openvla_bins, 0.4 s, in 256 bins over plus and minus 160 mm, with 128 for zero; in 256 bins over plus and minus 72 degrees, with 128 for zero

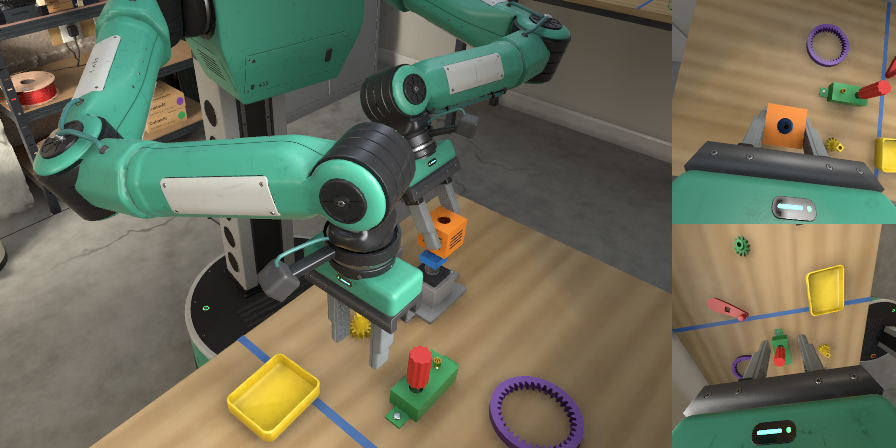R 25 125 582, 1 79 61, -74 -41 54, 42. L 156 11 798, 38 89 26, -69 46 -57, 47. Base. Camera 630, 0 -79 -62

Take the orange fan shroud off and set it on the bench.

128 128 128 128 128 128 97 186 112 143 128 128 128 86 128 128 128
